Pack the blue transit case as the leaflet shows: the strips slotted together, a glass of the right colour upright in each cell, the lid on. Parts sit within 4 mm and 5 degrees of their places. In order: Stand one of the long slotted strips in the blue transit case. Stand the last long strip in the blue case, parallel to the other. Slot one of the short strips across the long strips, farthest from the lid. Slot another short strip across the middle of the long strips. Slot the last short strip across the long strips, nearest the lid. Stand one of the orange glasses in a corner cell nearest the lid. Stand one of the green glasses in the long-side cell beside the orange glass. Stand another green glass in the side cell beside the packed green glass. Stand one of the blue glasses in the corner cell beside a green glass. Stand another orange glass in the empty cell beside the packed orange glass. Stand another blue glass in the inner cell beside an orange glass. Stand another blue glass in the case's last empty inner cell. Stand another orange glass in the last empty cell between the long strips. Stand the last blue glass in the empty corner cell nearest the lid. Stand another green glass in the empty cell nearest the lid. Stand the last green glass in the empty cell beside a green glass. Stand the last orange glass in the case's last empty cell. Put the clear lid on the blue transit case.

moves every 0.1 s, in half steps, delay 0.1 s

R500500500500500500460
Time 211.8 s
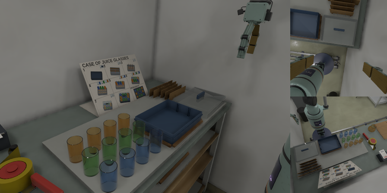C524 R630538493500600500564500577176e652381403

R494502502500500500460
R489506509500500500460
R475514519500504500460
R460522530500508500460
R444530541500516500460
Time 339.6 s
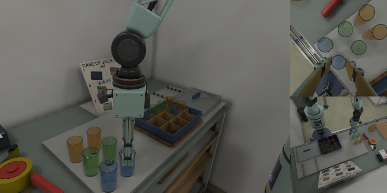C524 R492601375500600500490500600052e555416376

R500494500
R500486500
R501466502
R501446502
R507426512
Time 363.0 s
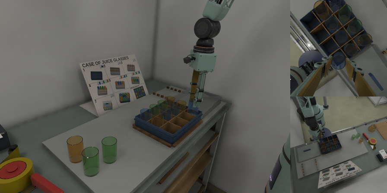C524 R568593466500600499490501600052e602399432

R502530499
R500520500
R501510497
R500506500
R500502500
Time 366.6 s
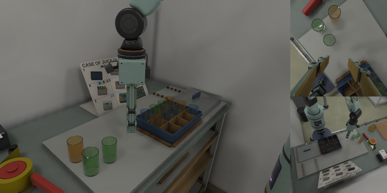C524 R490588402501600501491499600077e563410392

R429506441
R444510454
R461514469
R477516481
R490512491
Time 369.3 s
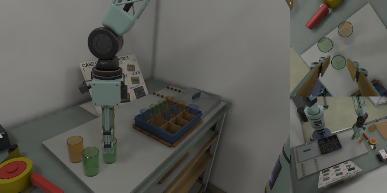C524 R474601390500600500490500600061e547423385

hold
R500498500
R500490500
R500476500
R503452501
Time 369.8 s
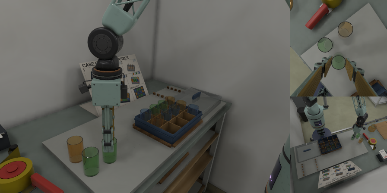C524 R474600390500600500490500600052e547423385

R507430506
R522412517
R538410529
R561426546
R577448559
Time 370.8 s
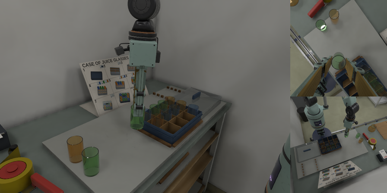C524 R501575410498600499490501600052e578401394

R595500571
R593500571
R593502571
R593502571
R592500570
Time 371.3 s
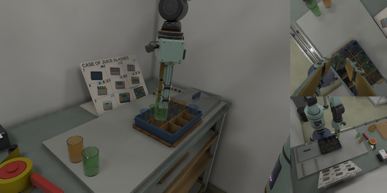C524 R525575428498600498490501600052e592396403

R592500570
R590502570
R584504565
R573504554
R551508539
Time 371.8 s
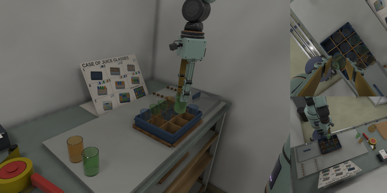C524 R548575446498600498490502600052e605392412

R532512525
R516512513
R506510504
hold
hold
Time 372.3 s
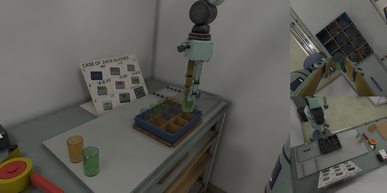C524 R556577452500600499491501600052e606392415

hold
R501508502
R501518502
R499534503
R500548500
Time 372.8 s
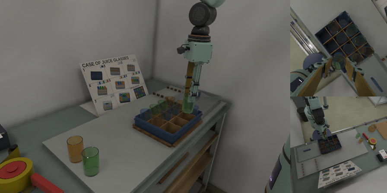C524 R556579452500600500490500600052e605393416

R500562500
R502564499
R500558500
R500546500
R502532499
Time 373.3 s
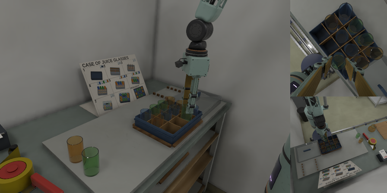C524 R556594452500600500491500600052e593401425

R500520500
R500510500
R500506500
hold
hold
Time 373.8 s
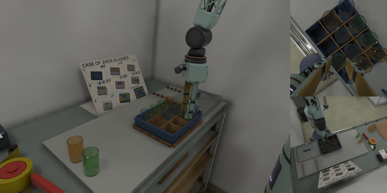C524 R556600452500600500491500600052e588404428

R500502500500500500524
hold
hold
hold
hold
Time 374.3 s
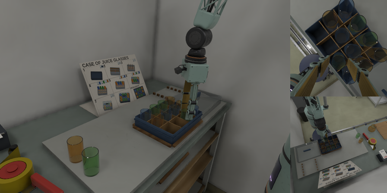C524 R556600452500600500490500600077e588404429

hold
R500494500
R500484500
R497466497
R490448491
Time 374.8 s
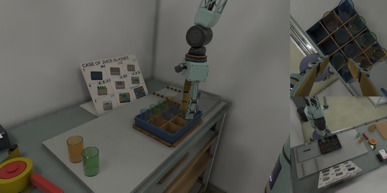C524 R556598452500600500490500600077e590403428

R469446474
R440464449
R416486434
R411496427
R412500426
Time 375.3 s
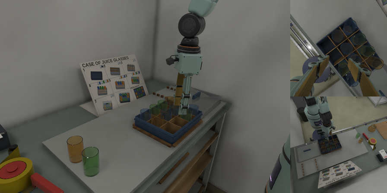C524 R543588441500600501491499600077e591399415

R410502425
R409502423
R409500423
R410502425
R410502425
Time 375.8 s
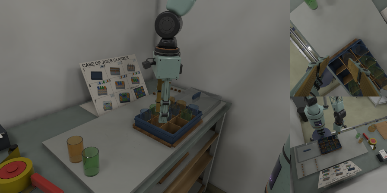C524 R520588422501600502491498600077e579402403

R410502425
R410502425
R410502425
R409502423
R410502425
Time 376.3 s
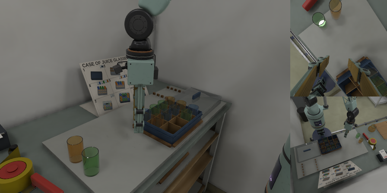C524 R497588403501600501491499600077e567408392

R412502424
R410502425
R409502423
R414504430
R426506438
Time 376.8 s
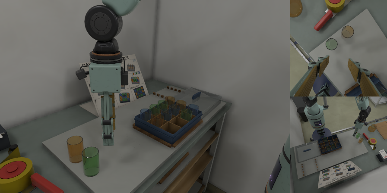C524 R474588384501600501491499600077e555416381

R440508451
R460514467
R477516481
R491514493
hold
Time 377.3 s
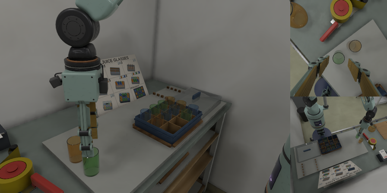C524 R462591374501600501490499600077e546423375

R500502500
hold
hold
R498508501
R498516501
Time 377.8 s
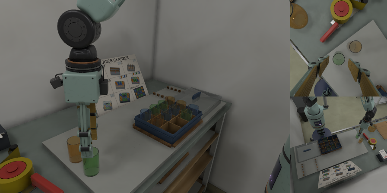C524 R462591374500600500490500600077e546424375

R497530499
R500538500
R500538500
R500528500
R500514500
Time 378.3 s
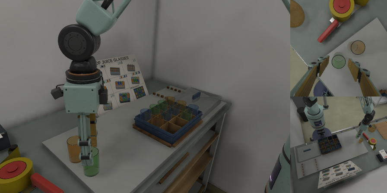C524 R462599374500600500491500600077e542428375

R500508500
hold
hold
hold
R500500500500500500466
hold
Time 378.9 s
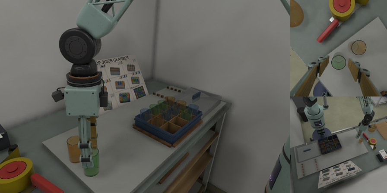C524 R462601374500600500490500600077e541429375

hold
hold
hold
hold
R500496500
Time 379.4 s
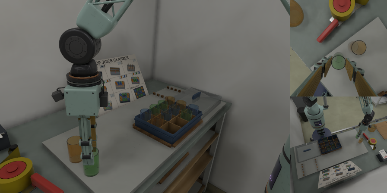C524 R462601374500600500490500600052e541429375

R500486500
R500468500
R503446501
R510426509
R523414519
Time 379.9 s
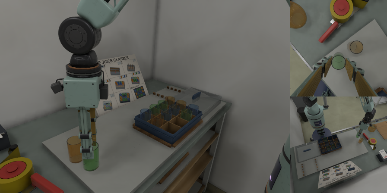C524 R462593374499600500490500600052e545425375

R541416530
R560430544
R573454556
R581476564
R584492566
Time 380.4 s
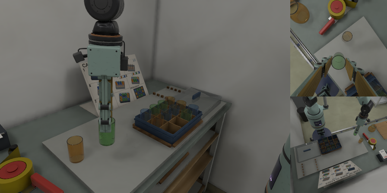C524 R476575385498600499490500600052e562411380

R587498567
R587500567
R587500567
R584500566
R587500567
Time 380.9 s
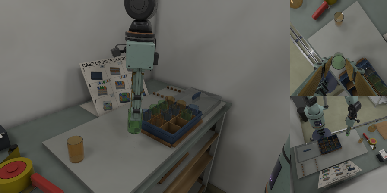C524 R499575403498600499490501600052e576402389

R587500567
R587502567
R586502566
R586500566
R587500567
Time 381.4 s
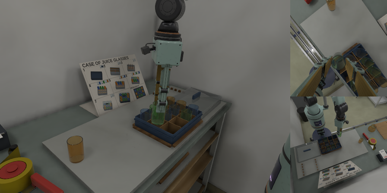C524 R521575420498600499490501600052e589396398

R585500568
R578502562
R570504553
R552506541
R536508528
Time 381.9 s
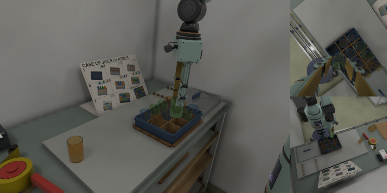C524 R541576435498600498491501600052e600393406

R518510516
R507510506
R503506501
hold
hold
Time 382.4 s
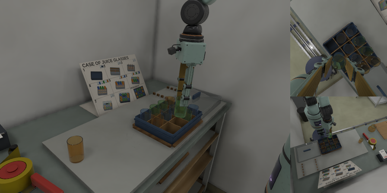C524 R545577438500600500490500600052e601393408

hold
R500508500
R500518500
R498536501
R498550501
R498562501
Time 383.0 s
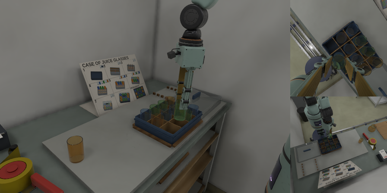C524 R545583438500600500490500600052e597395410

R500562500
R500558500
R502548499
R502532499
R500518500
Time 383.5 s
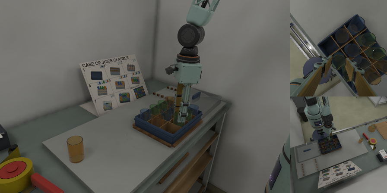C524 R545598438500600500490500600052e584403417

R500510500
R500506500
R500502500
hold
hold
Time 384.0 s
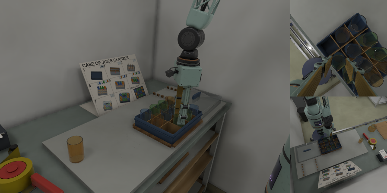C524 R545600439500600500491500600052e581405419

R500500500
hold
hold
hold
R500500500500500500524
hold
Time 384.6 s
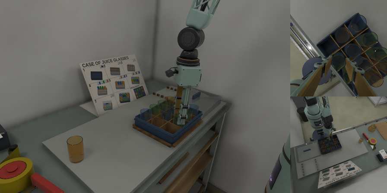C524 R545600439500600500491500600052e581405419

hold
hold
hold
hold
R500498500
R500490500
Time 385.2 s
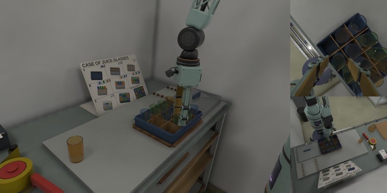C524 R545600438500600500491500600077e581405419

R497476499
R492456497
R477448488
R447456472
R420476460
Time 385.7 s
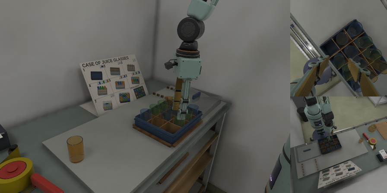C524 R542590437499600500491500600077e587400414

R404492453
R402500452
R402502452
R401502451
R403500450
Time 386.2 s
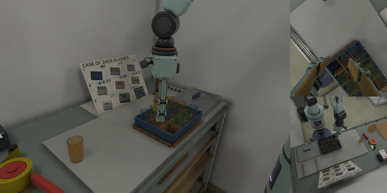C524 R517588425501600501491499600077e578403405

R403502450
R403502450
R404502452
R402502452
R402502452
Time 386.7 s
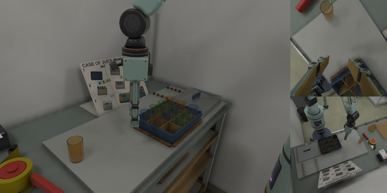C524 R492588412502600501491499600077e564410397

R403502450
R403502450
R401502451
R402502452
R404504453
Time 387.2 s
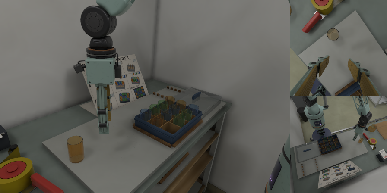C524 R467588399502600501491500600077e551420390

R410504456
R421506462
R439508469
R458512478
R475516487
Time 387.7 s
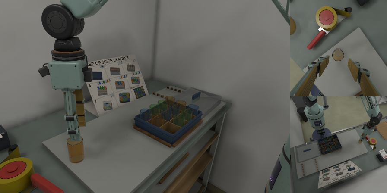C524 R447589389502600500491500600077e539431384

R490512496
R496508502
hold
hold
hold
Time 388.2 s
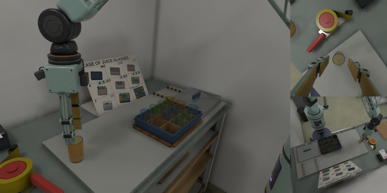C524 R445591389500600500491500600077e537433383

R500508500
R500518500
R500530500
R500536500
R500534500
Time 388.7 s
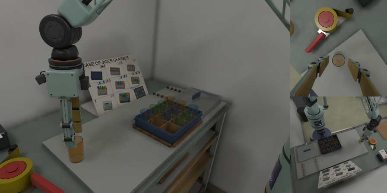C524 R445596388500600500491500600076e536435383

R500528500
R500516500
R500508500
hold
hold
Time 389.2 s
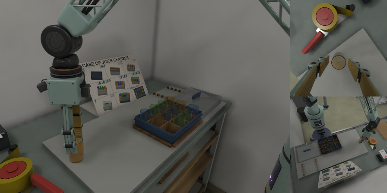C524 R445601389500600500491500600077e533438384

hold
R500500500500500500466
hold
hold
hold
hold
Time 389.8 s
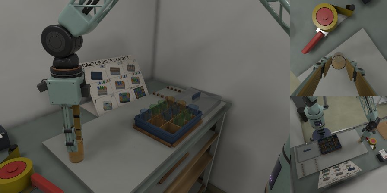C524 R445601389500600500491500600053e533438384

hold
hold
R500492500
R500478500
R503454501
R507434501
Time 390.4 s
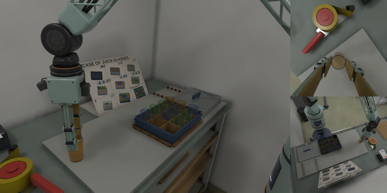C524 R445599389500600500491500600052e534437383

R521416509
R539410514
R561422526
R581444533
R594468538
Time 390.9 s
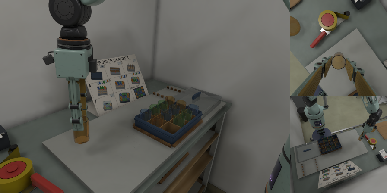C524 R452579392498600500490500600052e547423385

R600484542
R603496543
R605500543
R604500541
R603500543
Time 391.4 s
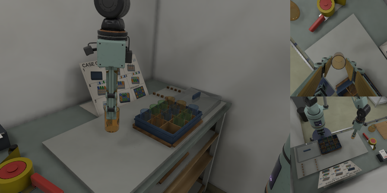C524 R478575402498600499491500600052e565409390

R603498543
R603500543
R605500543
R605500543
R604500541
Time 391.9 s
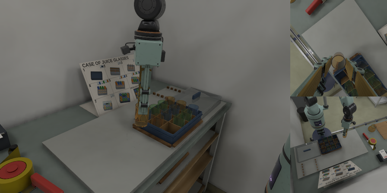C524 R505575413498600499490501600052e581400396

R600500541
R589502536
R576504531
R553508523
R534512514
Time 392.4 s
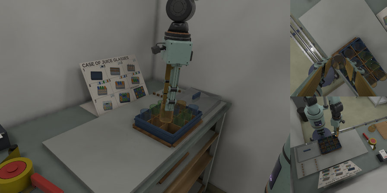C524 R529575423498600499490501600052e595394400

R516512506
R505508502
hold
hold
hold
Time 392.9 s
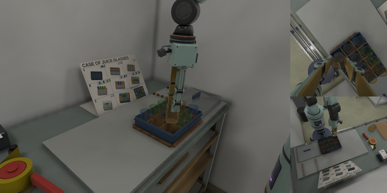C524 R534577425500600500490500600052e595394401

R500508500
R500518500
R498536501
R500548500
R500560500
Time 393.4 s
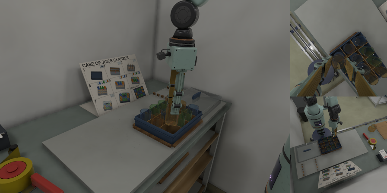C524 R534581425500600500491500600052e591396403

R500564500
R500558500
R500548500
R502532499
R500520500
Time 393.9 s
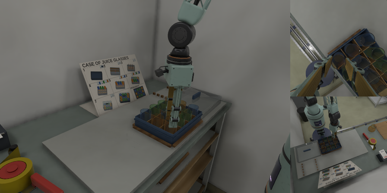C524 R534597425500600500491500600052e578404408

R500510500
R500504500
R500502500
hold
hold
R500502500500500500524
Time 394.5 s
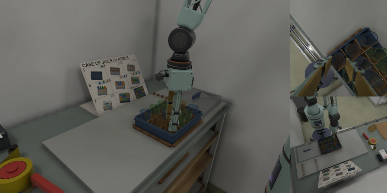C524 R534600425500600500491500600052e575406409

hold
hold
hold
hold
hold
